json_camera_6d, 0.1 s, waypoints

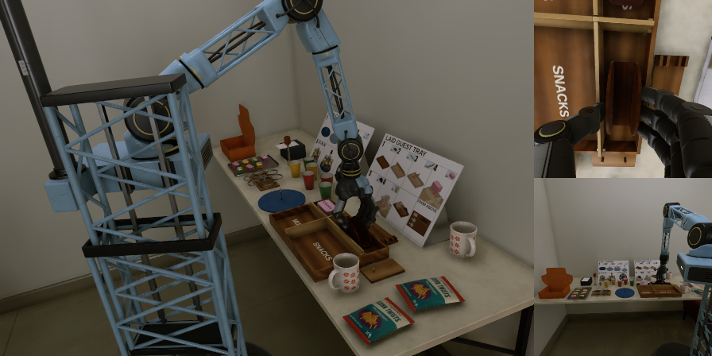R 303 149 1393, 14 90 42, 93 -26 24, 42, tips 0 -33 175, 30 32 178, 0 32 178, -30 32 178. Base. Camera 822, -12 -91 -40
{"arm": {"position": [0.303, 0.149, 1.393], "rotation": [-0.329, -0.356, 0.875, 0.934, -0.262, 0.245], "gripper": 0.042, "thumb": [0.000, -0.033, 0.175], "index": [0.030, 0.032, 0.178], "middle": [0.000, 0.032, 0.178], "ring": [-0.030, 0.032, 0.178]}, "base": [0.000, 0.000, 0.000]}

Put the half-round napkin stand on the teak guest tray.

{"arm": {"position": [0.303, 0.151, 1.395], "rotation": [-0.336, -0.349, 0.875, 0.932, -0.260, 0.254], "gripper": 0.027, "thumb": [0.000, -0.004, 0.165], "index": [0.030, 0.015, 0.174], "middle": [0.000, 0.015, 0.174], "ring": [-0.030, 0.014, 0.173]}, "base": [0.000, 0.000, 0.001]}
